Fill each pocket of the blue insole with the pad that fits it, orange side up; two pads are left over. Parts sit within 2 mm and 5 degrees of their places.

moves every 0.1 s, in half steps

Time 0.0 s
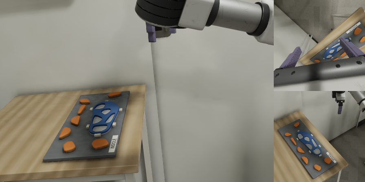C519 R514552512500600500444500417110e510516424

hold
B505500500
B516500500
B532500500
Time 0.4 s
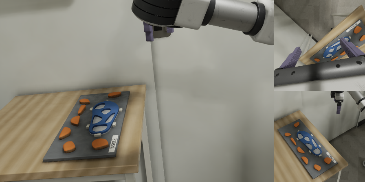C519 R510552514500600500444500417110e508516426

B545500500
B554500500
B556500500
B554500499
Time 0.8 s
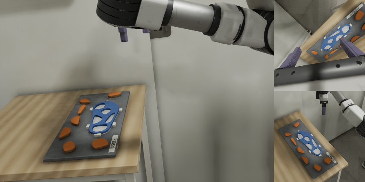C519 R491552527500600500444500417110e490516438

B546500499
B533500500
B517500500
hold
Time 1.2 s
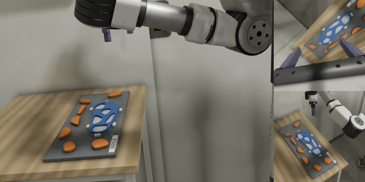C519 R480553535501600500444500417110e477516447

hold
hold
hold
hold
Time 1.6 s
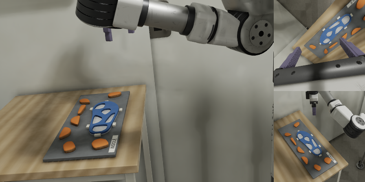C519 R481552534500600500444500417110e477516447

hold
hold
R494510479500490500460
R485524456500480500460
R479540435500472500460
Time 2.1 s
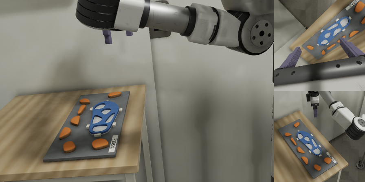C519 R480555530500600500450500413110e478517442

R476552425500468500500
R472562420500464500500
R473566419500464500462
R473568419500464500500
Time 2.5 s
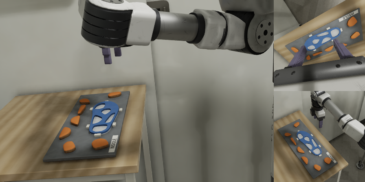C519 R474568513500600501474501403070e483524424

R473570419498464501500
R472572420498466501500
R472574420500466500500
R475576420500464500500
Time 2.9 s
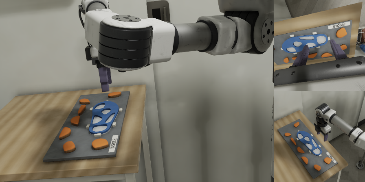C519 R469581497500600500497500400061e491533408

R475580420500464500500
R473582419500464500500
R473582422500466500500
R480572437498472501500
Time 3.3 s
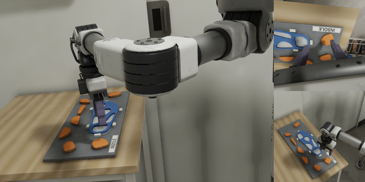C519 R463601478500600501527501404061e502542396

R487558454498480501500
R491532476
hold
R500500500500500500500
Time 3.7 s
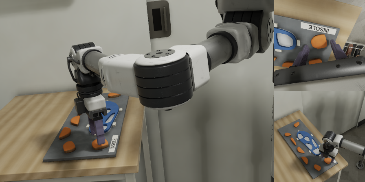C519 R461609472500600500536500407061e505546393

hold
hold
R503510503
R505520503
R505520503
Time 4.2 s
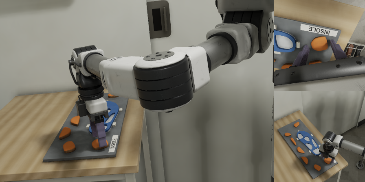C519 R461612472500600500536500407061e505547393

R501514502500500500478
hold
R500502500
hold
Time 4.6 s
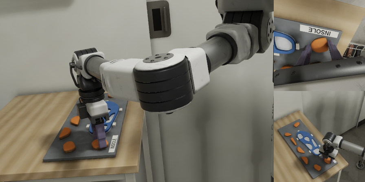C519 R461613472500600500536500407046e505548393

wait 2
R500498500
R500486500500500500490
R498474501500496500500
R499474508500476500500
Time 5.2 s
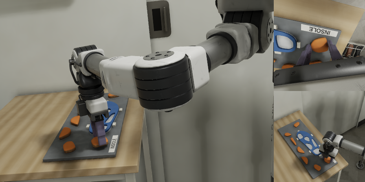C519 R461610472500600500537500407046e505546393

R498482514500454500500
R498488522500434500500
R496490527500418500500
R495492529500412500500e476504522
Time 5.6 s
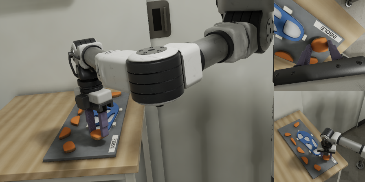C519 R461608476500600500569500428046e502545396

R495494529500412500500e478508520
R497498528500412500500
R497498528501412502500
R495498529501412502500
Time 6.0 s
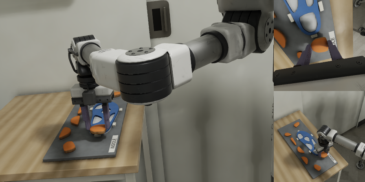C519 R460606483500600500600500495046e497546401

R495498529501412502500
R497500528500412500500
R497502528500412500500e480514523
R495504529501410502500e482514522
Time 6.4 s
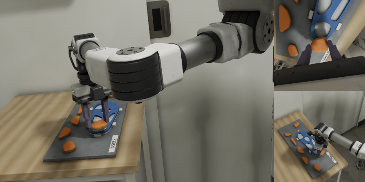C519 R459606489500600499582500557046e493547406

R495506529501410502500
R497506528502412499500
R498508527502416499500
R498510522500430500500
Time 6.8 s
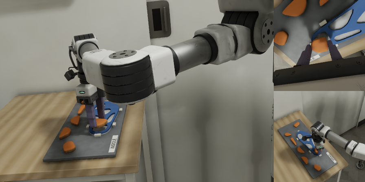C519 R458608495500600500537500593046e489548410

R498512517500450500500
R499508508500472500500
hold
hold
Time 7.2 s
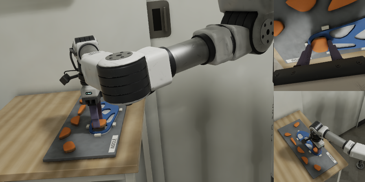C519 R458610498501600500505500600046e488549412

hold
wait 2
R500502497
R500506497
R500508497
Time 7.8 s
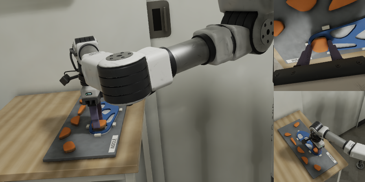C519 R458610497500600500506500600046e488549412

R500510497
R500510500
R500510500
R500508500
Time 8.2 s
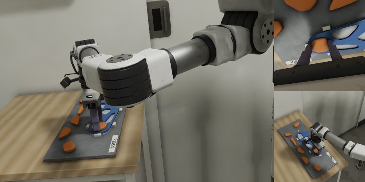C519 R458612497501600500506500600046e488550412

R500506500
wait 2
R500500500
R500500500500500500510
R500500500501500502507
hold
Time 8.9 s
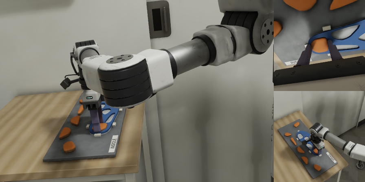C519 R458613497501600500506500600046e488551412

R500500500500500500500
hold
hold
R500496500
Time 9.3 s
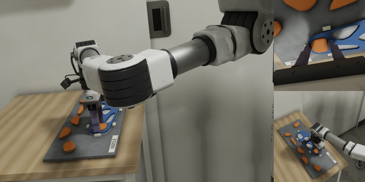C519 R458613497500600500506500600053e488551412

R500484500
R498474501500496500500e498492501
R490474510500478500500e492494512
R479482519500456500490e485496523
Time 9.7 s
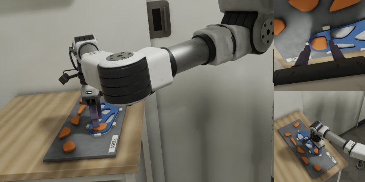C519 R458609497500600500502500600053e487549413

R468488528500434500500e479502532
R463492534500420500500
R462496538500414500500
R460498537501414502500
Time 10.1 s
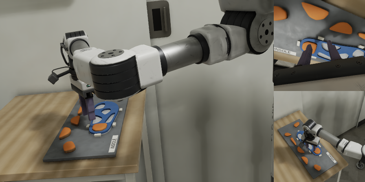C519 R451606504501600500453500588043e482549421

R460502537501414502500
R462506536500412500500
R462508536500412500500
R461512534501416502500
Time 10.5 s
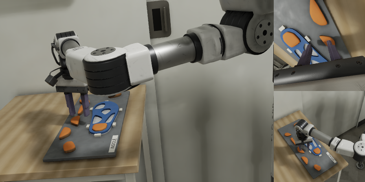C519 R442607512501600500408501540043e478550430

R468514528501432502500
R478514520500450500500
R489510512500474500500
hold
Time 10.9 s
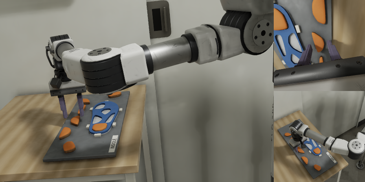C519 R436610517500600500400500495043e476551436

hold
hold
hold
R500508497
R500516497
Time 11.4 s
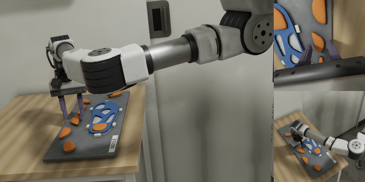C519 R436611517500600500400500495043e476552436

R500518500
R500514500500500500478e501516502
hold
R500502500
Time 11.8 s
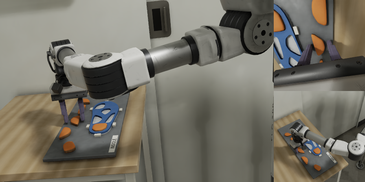C519 R436614517500600500400500495039e476554436

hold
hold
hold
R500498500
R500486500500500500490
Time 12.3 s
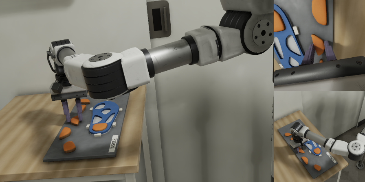C519 R436613517500600500400500495028e476554436

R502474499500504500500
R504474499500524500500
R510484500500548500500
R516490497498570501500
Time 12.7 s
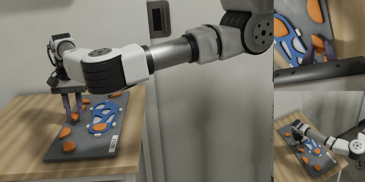C519 R437609517500600500401500513029e476551435

R519492498498584501500
R519492498499590498500
R519494498499592498500
R519496498500592500500
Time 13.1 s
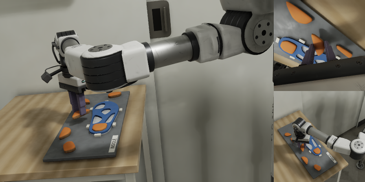C519 R442607516500600500437500577028e477549434

R519498498500592500500
R519498498500592500500
R519498498500592500500e504502489
R519500498500592500500
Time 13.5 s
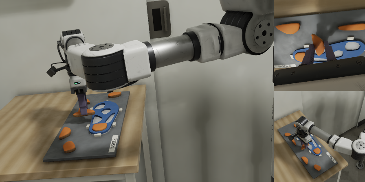C519 R446607516500600500501500600028e477548431

R519500498500594500500
R519500498499594498500
R519502498499592498500
R519504498500592500500
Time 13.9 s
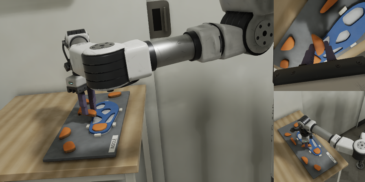C519 R450607515500600500558500581028e478547430

R519506498500592500500
R517506496500592500500
R517508496500590500500
R514508499500572500500
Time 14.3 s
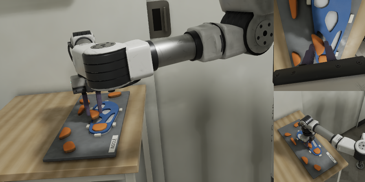C519 R454609515500600500598500519028e479547428

R510508500500552500500
R504506499500528500500
hold
hold
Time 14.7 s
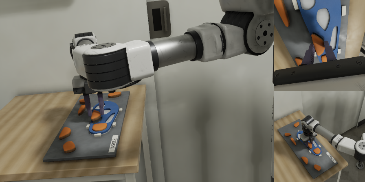C519 R455610515500600500600500501028e479547427

R503500500500500500500
Re500508503
R500500500
hold
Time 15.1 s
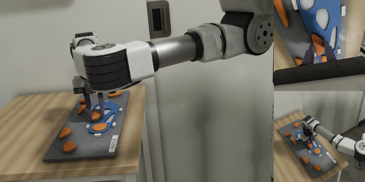C519 R455610515500600500600500501028e479547427

hold
R500504500
R500508500
R500512500
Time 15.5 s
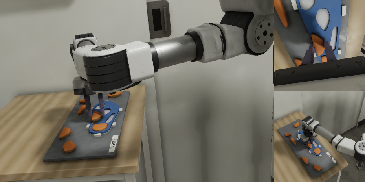C519 R455611515500600500600500501028e479548427

R499512498
R499510498
R500510500
hold
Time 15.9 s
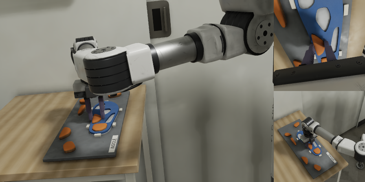C519 R455613515500600500600500501028e479549427

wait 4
R500500500500500500510
R500500500500500500506
hold
hold
R500498500
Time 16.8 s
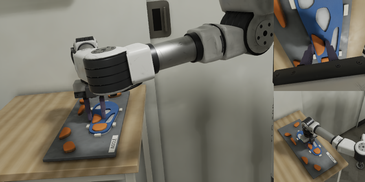C519 R455613515500600500600500501034e479549427

R500486500
R498472501500496500500
R495474507500478500500
R491484515500454500497
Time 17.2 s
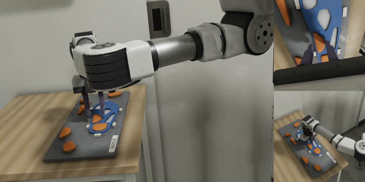C519 R455609515500600500600500504034e479547428

R488490523500432500500e490506526
R484492525500418500500e490506526
R484496528500414500500
R484496528500412500500
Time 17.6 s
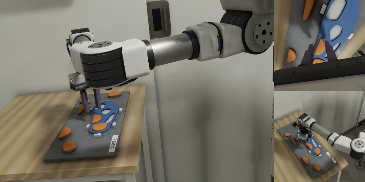C519 R452607520500600500584500554031e476547434

R484496528500412500500
R483498527500412500500
R483500527501412502500
R483500529501410502500
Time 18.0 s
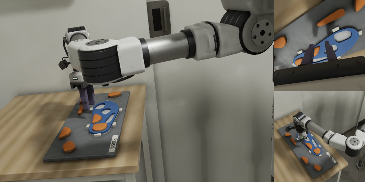C519 R448606526500600500525500597031e474547440

R483502529500410500500e494510528
R484502528500412500500
R483504527501412502500
R483504527501412502500
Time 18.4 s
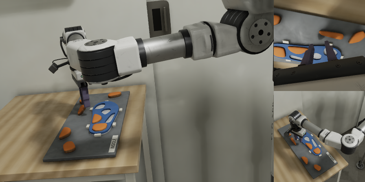C519 R444607533500600500459500591031e473548447

R484504528500412500500
R484506528500410500500
R484510528500410500500
R483510527501414502500
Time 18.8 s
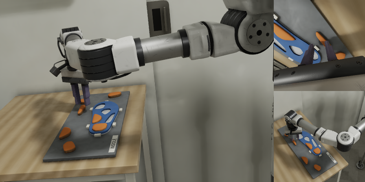C519 R441608538500600499415500553031e472549454

R486510521501430502500
R491510515500450500500
R495508507500474500500
hold
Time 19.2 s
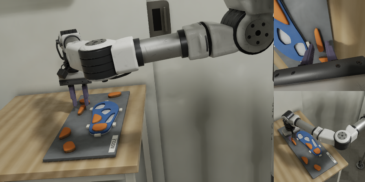C519 R438611542500600499400500508031e472550458

R500500500
hold
hold
R500508500
R501514502
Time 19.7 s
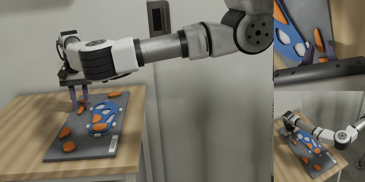C519 R438611542500600500400500508031e472551458

R501516502
R500512500500500500479
hold
R500502500
